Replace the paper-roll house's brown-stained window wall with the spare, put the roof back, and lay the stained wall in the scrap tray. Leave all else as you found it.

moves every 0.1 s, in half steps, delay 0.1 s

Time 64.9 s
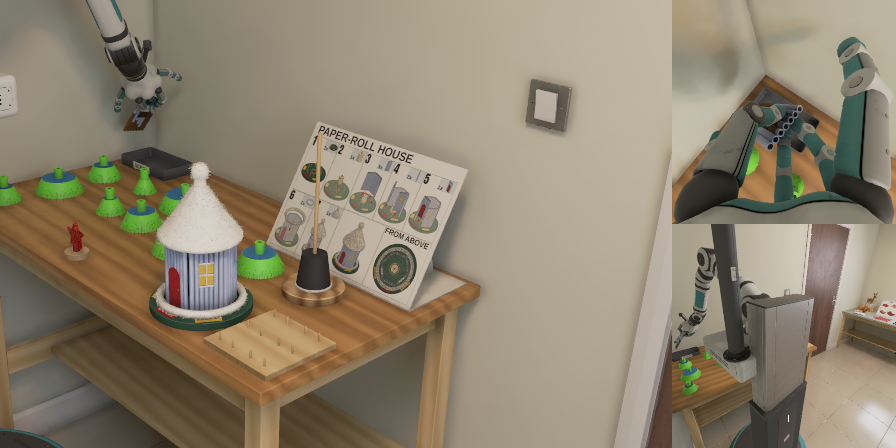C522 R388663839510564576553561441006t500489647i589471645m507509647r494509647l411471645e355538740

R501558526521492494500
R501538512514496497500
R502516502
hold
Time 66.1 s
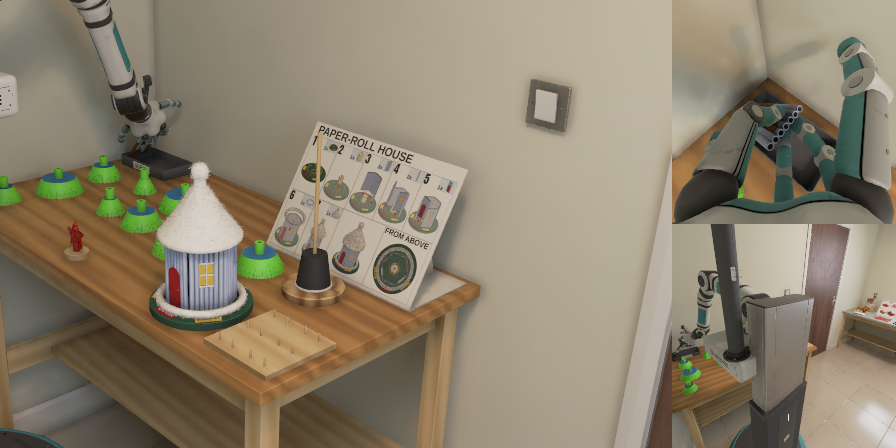C522 R388683844509556583557565450006t500489647i589471645m507509647r494509647l411471645e358559746

R500516496
hold
hold
R502500496494494501500t500508496m496495497r505493495
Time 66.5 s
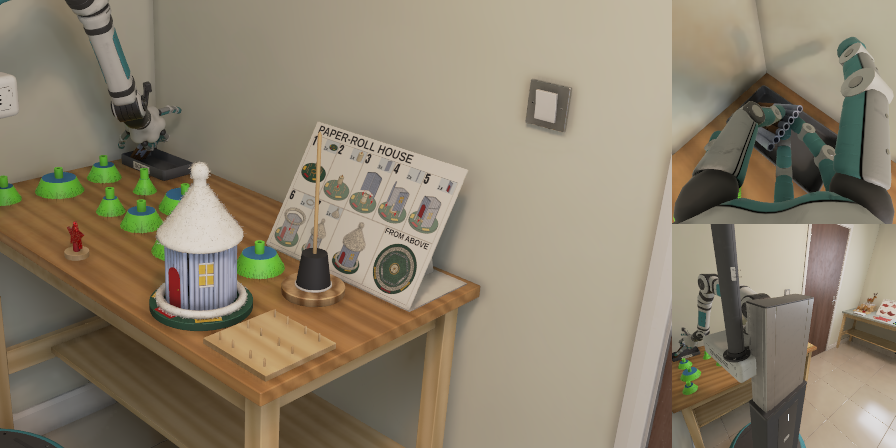C522 R388685843508556582557565450006t500489647i589471645m507509647r494509647l411471645e358561747

R505504493490488501500t500503499m499498499r502498499
R507508491486484501500t500499500m501500500r500501500
R505510491482480502500m501500500
R507510489480478500500t500499499m501500499r500501499
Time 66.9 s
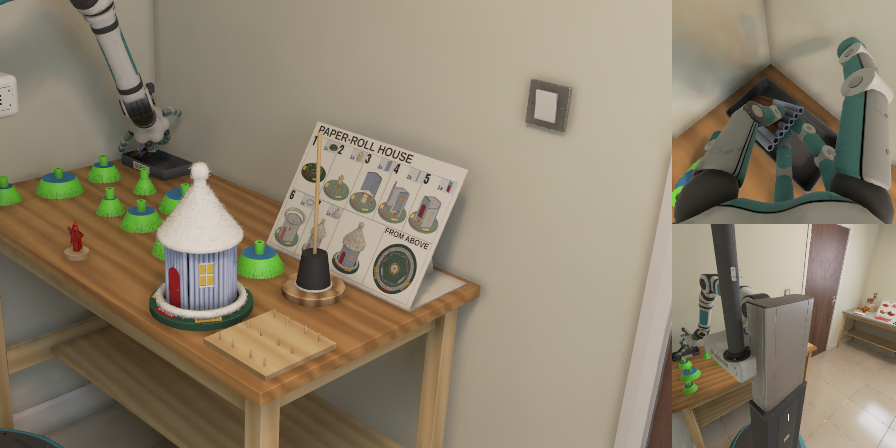C522 R388687842499564577562561450009t500487647i589471645m507511648r493510648l411471645e361562745

R507510489480478498500t500499499m501500499r499501499
R507512489480478498500t500497499m502502499r498502499
R507512491480478500500t500494500i508497496m504505499r496505500l492498496
R505512491480480498500t500490500i513496492m507508499r494508500l487496492
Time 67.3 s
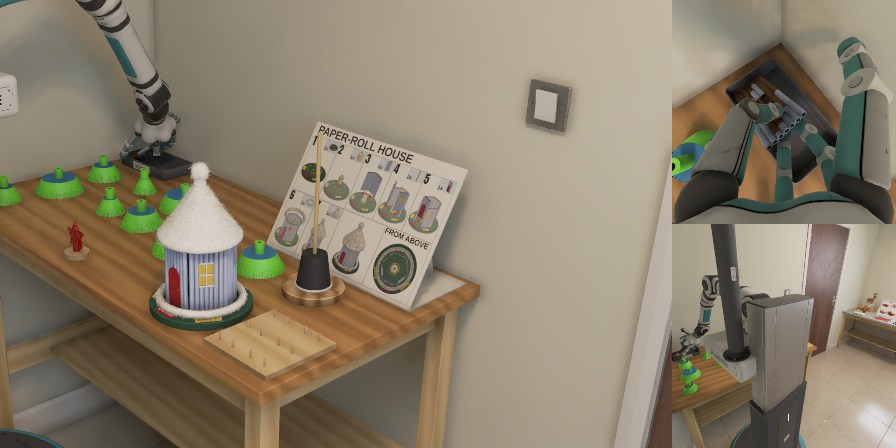C522 R390691840488575565571553453015t500484646i590471645m509513647r491512646l409471645e364564744

R503514490477480496500t500488500i516495490m508510500r493509501l487496492
R503514492477480496500t500490500i513496491m507509500r493510500l487496491
R505514493475484497500i510497493m504505501r495507500l488496491
R503516492475488497500t500498500i508497494l491497492
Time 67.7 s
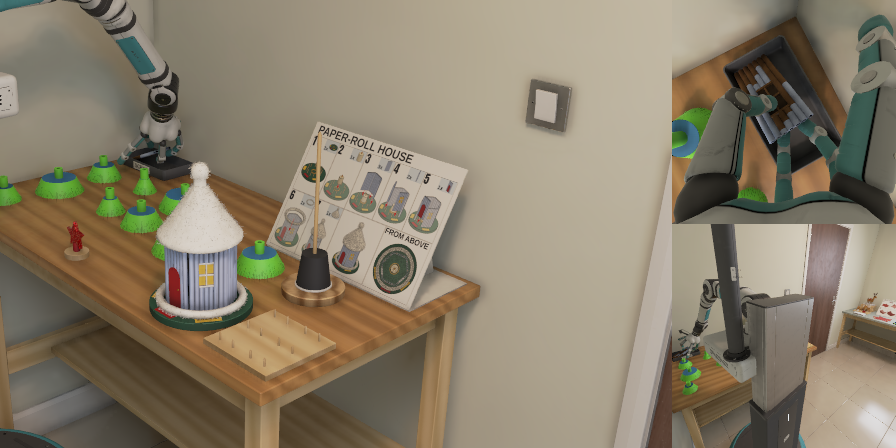C522 R391695839482585549578543455040t500471647i607465634m517523646r484522647l393465634e364570745

R501514494477490496500i506498495
R502514496480492498500l498499498
R502514496484494498500l496499496
R499512494490496497500l496499496
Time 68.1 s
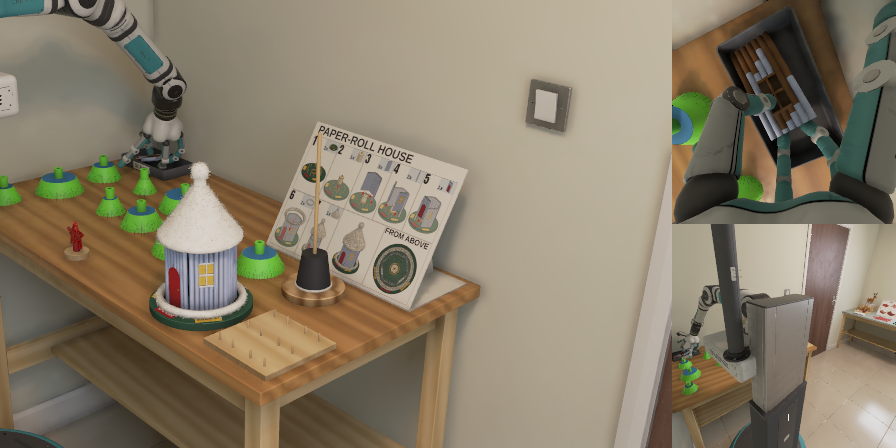C522 R391699838481593533582533454042t500471647i612463630m517523647r483524647l389464631e362578746

R499508494l497499497
R501504494l497499497
R507496491
R511492487
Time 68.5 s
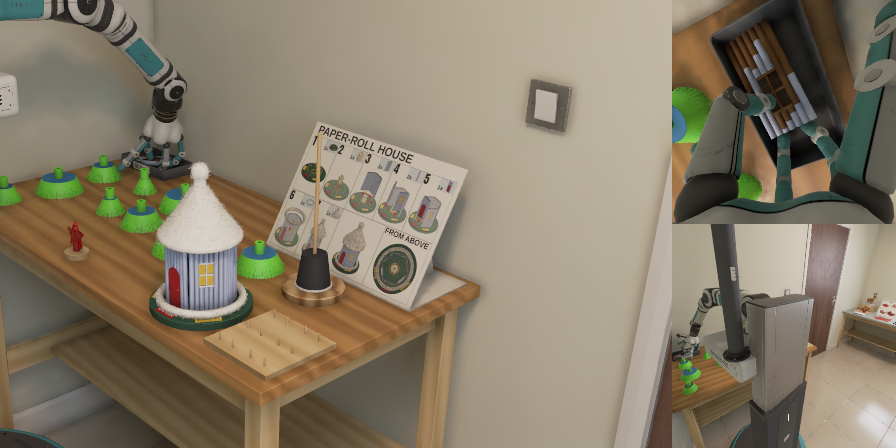C522 R391700837481593532583532454042t500471647i613463629m517523647r483524647l389464631e362579746

R513488487
R513482487
R513472487
R509460487502502500500
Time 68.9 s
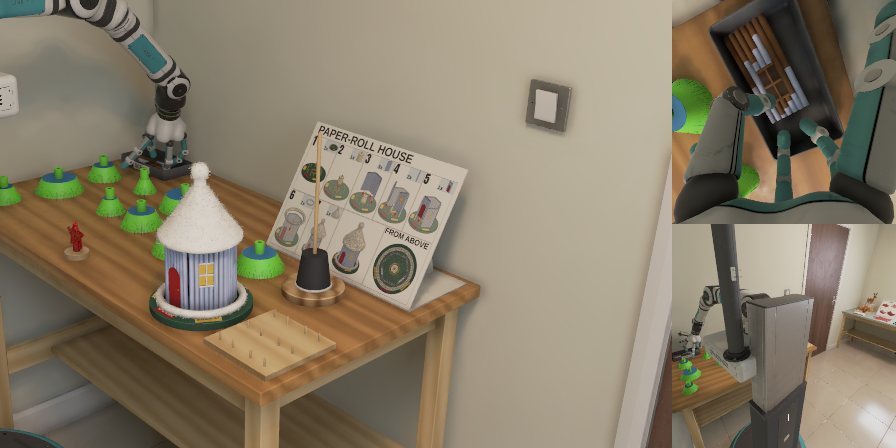C522 R394696834481593532583532454042t500471647i613463629m517523647r483524647l389464631e364575745

R505448487506506501500
R496434484512510501500
R488420481520514502500
R481412476524518501500
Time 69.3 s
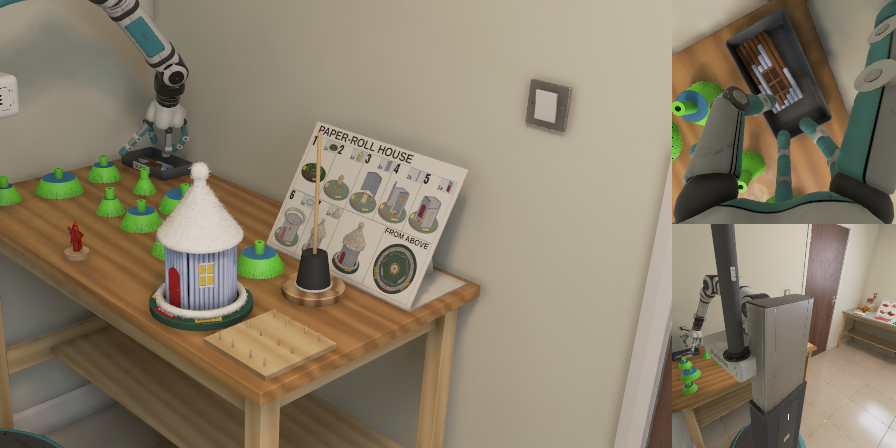C522 R394682832484589542579538451042t500471647i613463629m517523647r483524647l389464631e364556742

R479418470522518502500
R477428468520516502500
R477442472518514502500
R482458478514512501500
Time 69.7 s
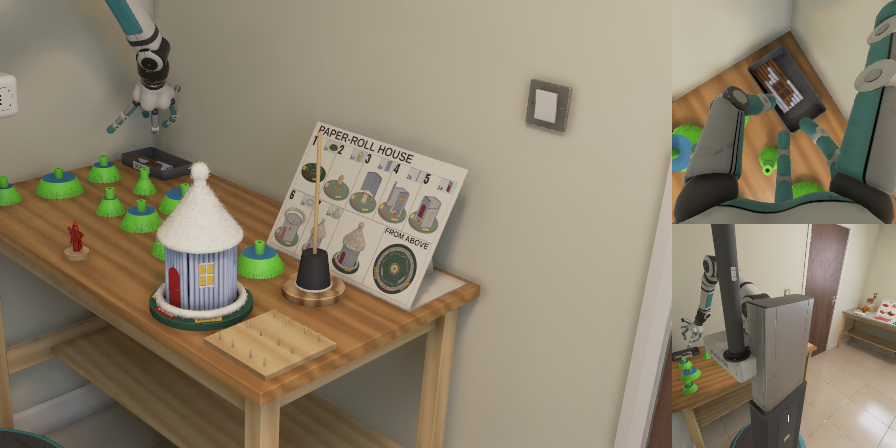C522 R389666826490581558572546448042t500471647i613463629m517523647r483524647l389464631e360537735

R490474485510508501500
R495486490
R499494494502502500500
hold
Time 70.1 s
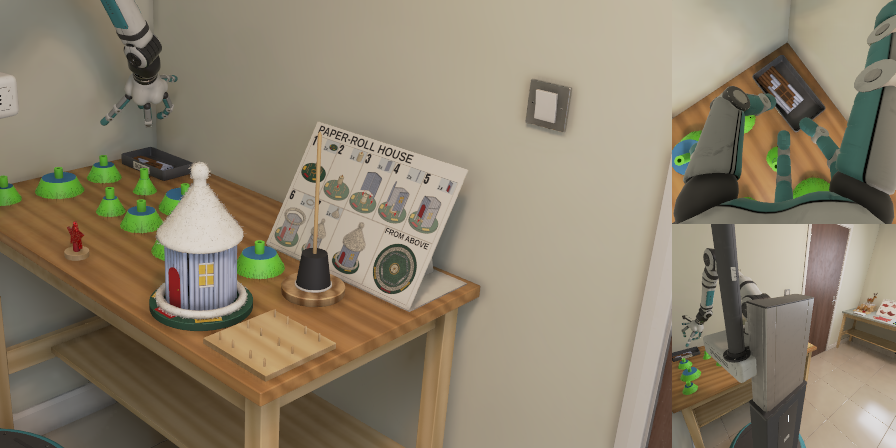C522 R387663825492578562570549448042t500471647i613463629m517523647r483524647l389464631e359532733

hold
hold
R500498498
hold
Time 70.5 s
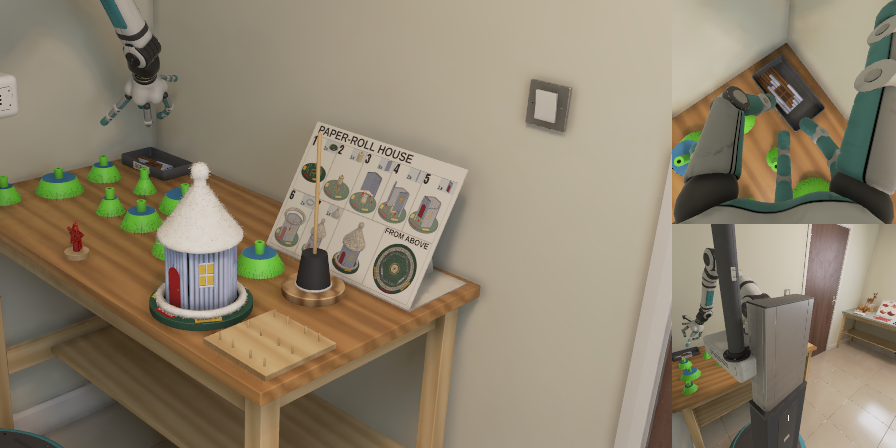C522 R387663825492578562570549447042t500471647i613463629m517523647r483524647l389464631e359532733

hold
hold
hold
hold
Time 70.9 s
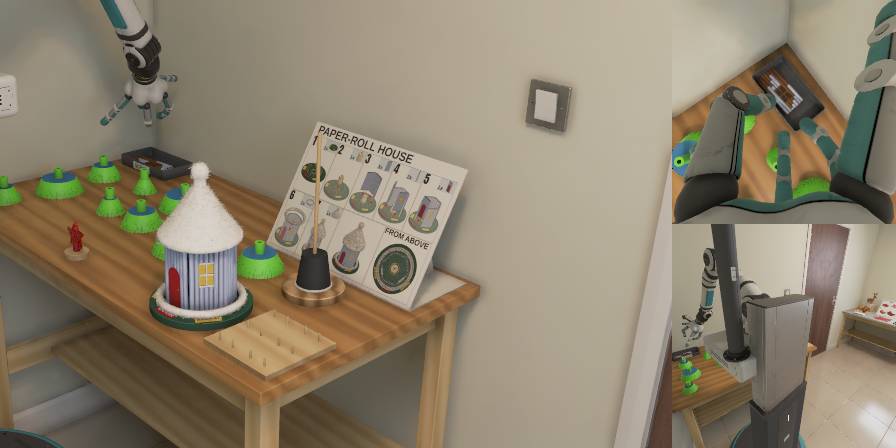C522 R387663825492578562570549448042t500471647i613463629m517523647r483524647l389464631e359533734

done
